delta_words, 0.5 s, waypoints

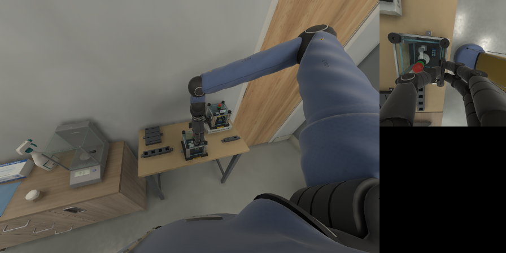R 45 660 476, 2 100 -8, 28 -8 -96, 2, tips 0 -13 176, 15 13 177, -15 11 178. Base. Head -14 48. Camera 861, 0 75 67, 100 0 0

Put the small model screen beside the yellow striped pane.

R left 1 down 9 ccw 1 close 2t500519491i500487494m500485493 B500500500 E500500
